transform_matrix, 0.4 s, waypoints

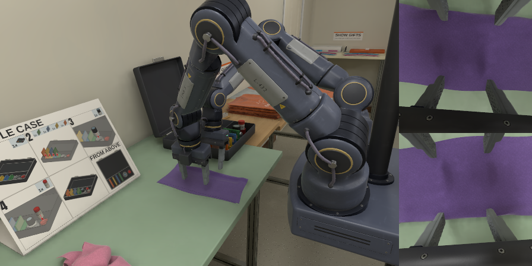R 453 36 44, 0 15 -99, 100 3 0, 66. L 450 141 45, 1 -15 -99, -100 -2 0, 66. Base. Camera 26 827 514, 47 -80 -37, -87 -49 -4
right matrix: -0.029 1.000 -0.004 0.453 0.989 0.029 0.147 0.036 0.147 0.000 -0.989 0.044; gripper: 0.066
left matrix: 0.022 -1.000 0.005 0.450 -0.988 -0.023 -0.153 0.141 0.153 -0.002 -0.988 0.045; gripper: 0.066
base: 0.000 0.000 0.000

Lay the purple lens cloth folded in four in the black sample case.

right matrix: -0.028 1.000 -0.002 0.453 0.989 0.028 0.147 0.035 0.147 0.002 -0.989 0.013
left matrix: 0.025 -1.000 0.008 0.449 -0.988 -0.026 -0.153 0.137 0.153 -0.004 -0.988 0.014
